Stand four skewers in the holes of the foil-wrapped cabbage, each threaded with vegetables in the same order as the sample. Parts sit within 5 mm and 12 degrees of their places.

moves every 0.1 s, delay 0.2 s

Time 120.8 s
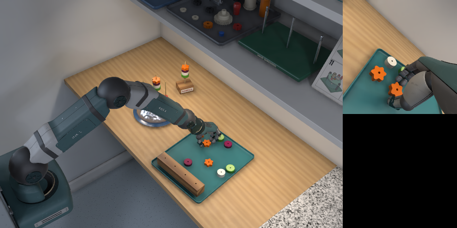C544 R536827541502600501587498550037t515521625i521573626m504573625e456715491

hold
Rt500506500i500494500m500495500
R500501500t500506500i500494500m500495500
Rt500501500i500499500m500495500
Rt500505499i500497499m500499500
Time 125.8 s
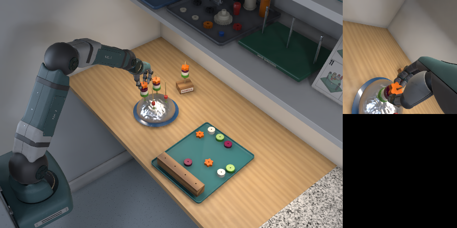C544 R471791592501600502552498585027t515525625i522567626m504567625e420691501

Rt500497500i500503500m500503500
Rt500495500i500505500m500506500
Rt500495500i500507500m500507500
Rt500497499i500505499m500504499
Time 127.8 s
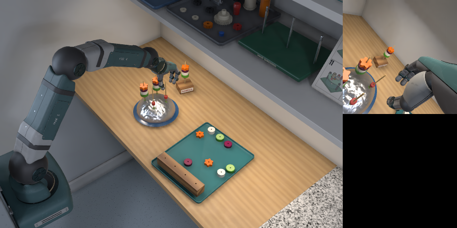C544 R501782576501600502569498572039t515520624i522574625m504574625e430691494

R541530477500507499500
R541530477500507500500
R541530477500507500500
R542530477500507499500
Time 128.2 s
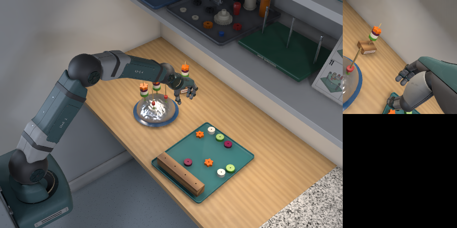C544 R518795566501600501576498565039t515520624i522574625m504574625e441700495

R542529478500507499500
R541529478500507500500
R539529478500506500500
R538527479500506499500
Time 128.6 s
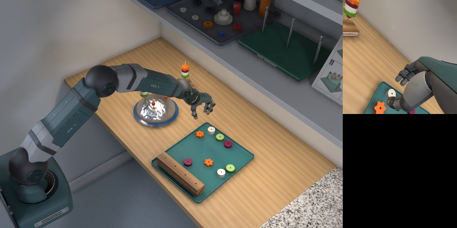C544 R535807557501600501582499557039t515520624i522574625m504574625e452711494

R530521483501505499500
R520515488
R510508493500501499500
R504503497
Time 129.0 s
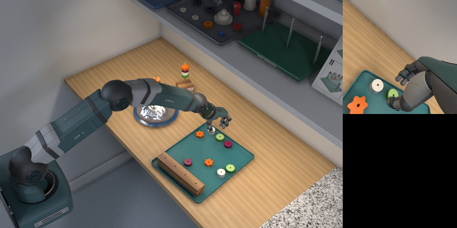C544 R549818550501600501587498550039t515520624i522574625m504574625e459722493

R501501499
hold
hold
hold
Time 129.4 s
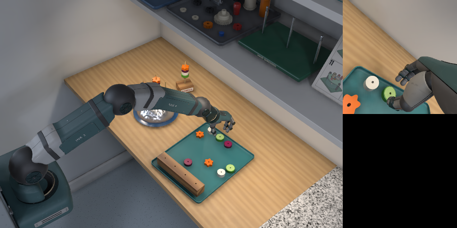C544 R551819549502600501587498550039t515520624i522574625m504574625e460724493

R500508500
R499515499
R499515499
R500510500
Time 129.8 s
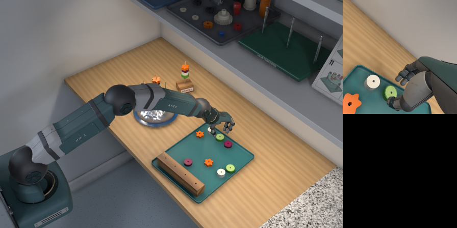C544 R550822548502600501587498550039t515520624i522574625m504574625e460725493

R500505500
R499502500
R496501498
R493501496i499500500
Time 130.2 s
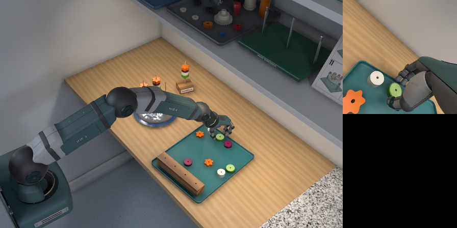C544 R550825548502600501587498549039t515520624i522574625m504574625e461727493

R493501496
R495500497
R498501499
R500502500
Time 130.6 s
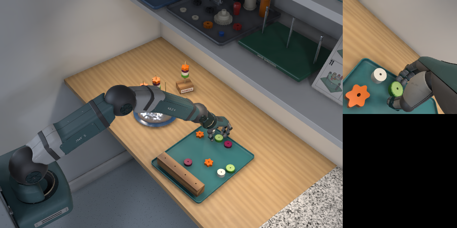C544 R548825547502600501587498550039t515520624i521574625m504574625e460724493

R501504500
R501504500
R500503500
hold
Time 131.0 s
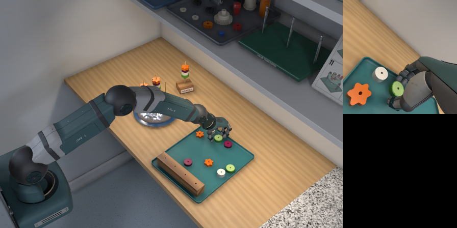C544 R548827547502600501587498550039t515520624i521574625m504574625e460725493

R500501500
Rt500504500i501496500m500496500
hold
Rt500504500i500496500m500496500
Rt500504500i500496500m500496500
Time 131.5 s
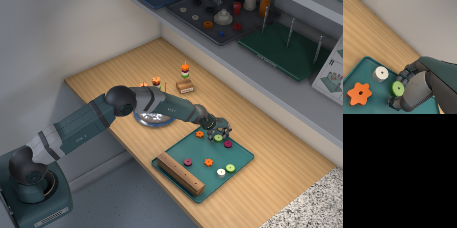C544 R548827547502600501587498550034t515522624i521571625m504571625e460725493

Rt500504500i500496500
Rt500499500i500496500m500496500
Rt500503499i500499499m500501500
Rt501507499i500498499m500500499
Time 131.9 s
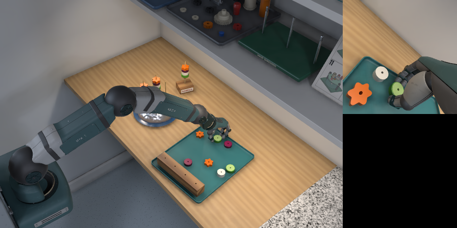C544 R548827547502600501587498550030t515523624i521567625m504568625e460725493

Rt501511498i500497499m500499499
Rt501509499
Ri499495500m500497500
Ri499495499
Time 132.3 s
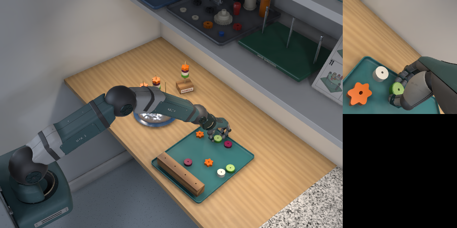C544 R548827547502600501587498550027t515526624i521567625m504569625e460725493

Rt500508498i499494498m500496499
Ri500494498m500496499
hold
R500496500t500507499i500495500
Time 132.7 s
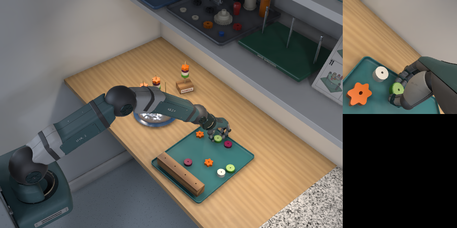C544 R548827547502600501587498550026t515526624i521566625m504568625e460725493

R500488500i500496500
R495478504t500505500i500497500m500498500
R487472510500498500500t500504499i500498499
R477469517500496500500
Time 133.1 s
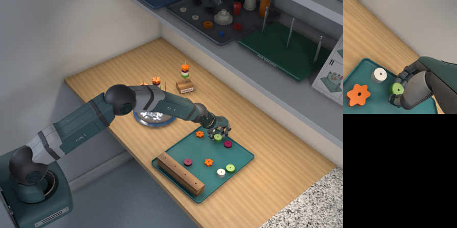C544 R547822548502600501587498550027t515525625i521566626m504568625e459722493

R469468524500494500500
R464467528500493500500
R462467529500492500500
R462467530500492501500
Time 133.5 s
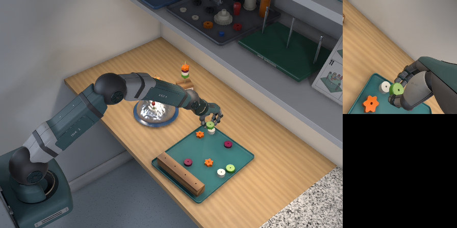C544 R536809557502600502583497556027t515525624i521566625m504568625e451710494

R461467530500493501500
R461468530500493501500
R461467530500492500500
R462467530499492500500
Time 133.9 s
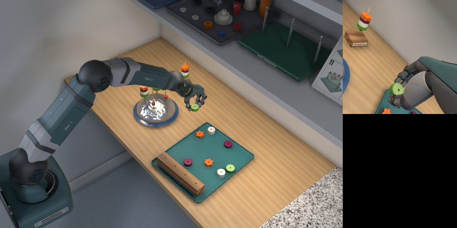C544 R520795569502600502576497565027t515525624i521566625m504568625e441700496

R462467530500492500500
R462468530500492501500
R462469529500492501500
R467473525500493500500
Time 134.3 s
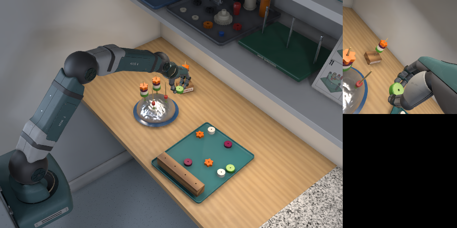C544 R504782581502600502568498573027t515525624i521566625m504568625e431694497

R476480518500495500500
R486489511
R494497505
hold
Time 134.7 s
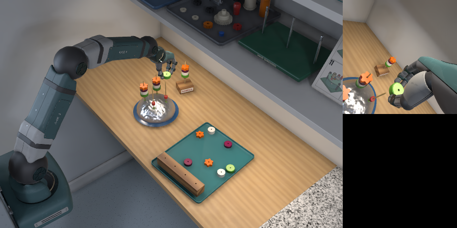C544 R494773589502600501562498578027t515525624i521566625m504568625e426691498

R500501501500500500500
R500500500
R500500500
hold
R500505500
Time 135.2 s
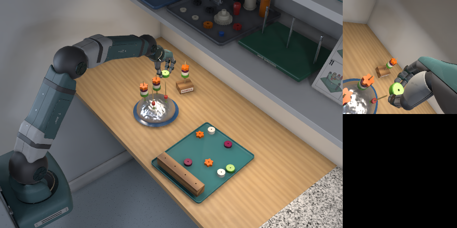C544 R493773589501600502562498578027t515525624i521566625m504568625e426691498

R500515500
R501520500
R501517500
R500513500
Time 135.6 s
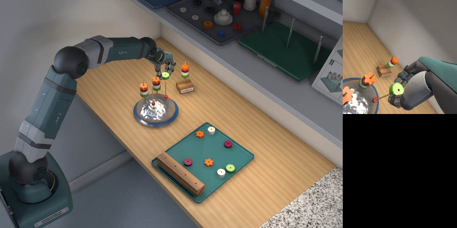C544 R494778589501600502562498578027t515525624i521566625m504568625e427693499

R499511500
R500515500
R500521501
R500528501
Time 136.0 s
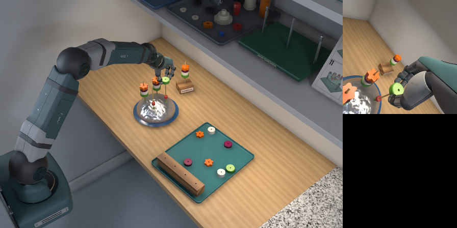C544 R494784589501600502562498578027t515525624i521566625m504568625e428695501

R500534501
R500534500
R500527501
R500517501
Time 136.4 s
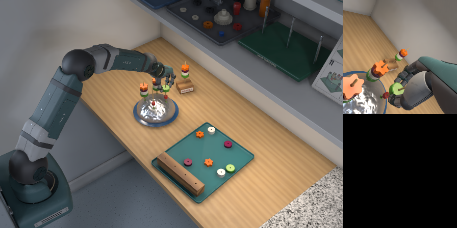C544 R494797590501600501562498578027t515525624i521566625m504568625e431700505

R500510500
R500505500t500502500i500499500m500499500
R500503499t500501500i500499500m500499500
Rt500498500i500502500m500502500
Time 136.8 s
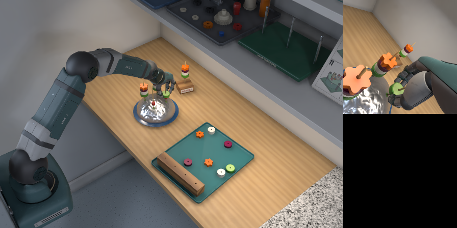C544 R494802590501600502562498578027t515524624i521566625m504568626e432702506

R500501500t500496500i500504500m500505500
Rt500495500i500505500m500505500
Rt500497500i500505500m500504500
hold
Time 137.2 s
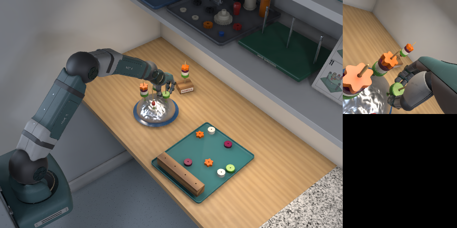C544 R494803590501600502562498578035t515521624i521570625m504572626e432702506

R500495500i500502500
R500488500
R500476499
R501461499
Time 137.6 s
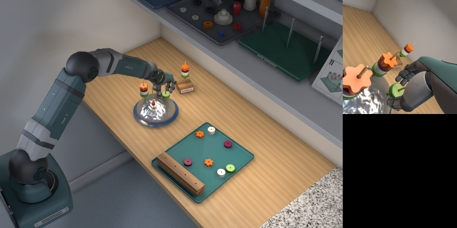C544 R494801590501600502562498578039t515519624i521573625m504574626e432701506

R503458496500501500500
R507466490500502500500
R514482481500505501500
R522497471501509502500
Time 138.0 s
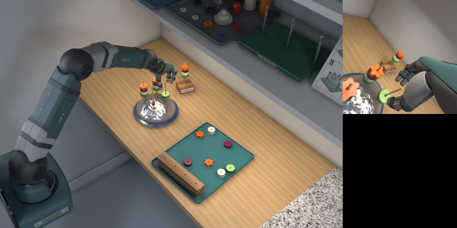C544 R495785588502600502563498578039t515519624i521573625m504574626e429695501

R528509463502512502500
R531515459503513502500
R532518458503514502500
R533519457504515502500
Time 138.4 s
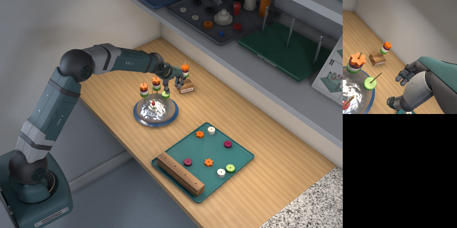C544 R505787574499600505574497567039t515519624i521573625m504574626e432693495

R533519456504515502500
R533519456503515502500
R533519456503515502500
R532519456504515502500
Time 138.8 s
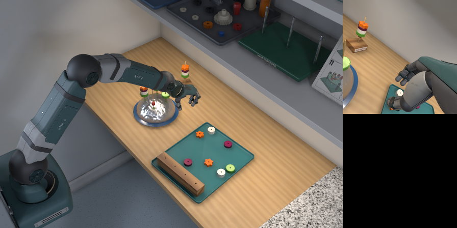C544 R518795557497599511587497549039t515519624i521573625m504574626e439694490

R532519456504514501500
R532518456504514501500
R532519456504514502500
R533518456504514501500
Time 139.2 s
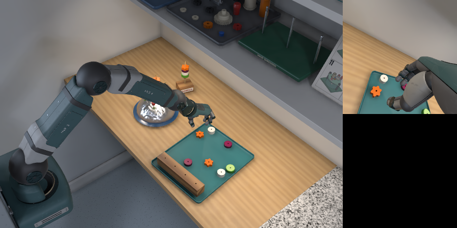C544 R531803539498598517596497529039t515519624i521573625m504574626e446698485

R532519456504514501500
R532519456504514501500
R531518456504513501500
R530518458502511500500
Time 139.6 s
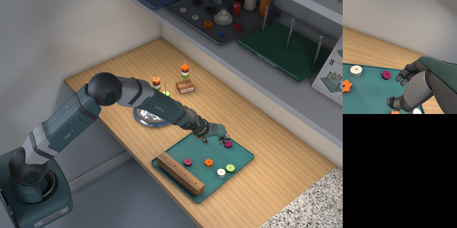C544 R544811522500597523600498509039t515519624i521573625m504574626e454704479

R526515464501508500500
R518511474500505500500
R510506485500503499500
R504503493500501499500
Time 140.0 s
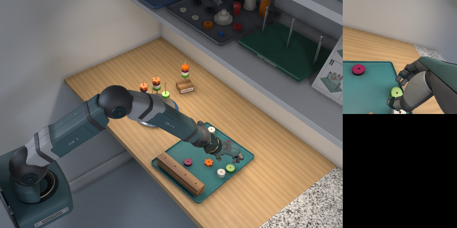C544 R555818508502597525600499496039t515519624i521573625m504574626e461710474

hold
hold
hold
R502509502
R504516503
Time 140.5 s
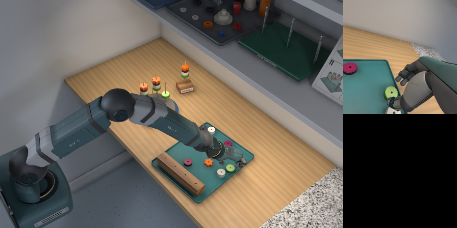C544 R556818506503597525600498495039t515519624i521573625m504574626e461711473

R504516503
R501510501
R500504500
R499502500
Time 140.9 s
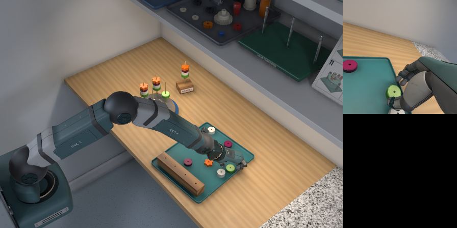C544 R557824507503597525600498495039t515519624i521573625m504574626e464715474

R493502500500499500500
R486502501
R486502501m500499500
R491500501
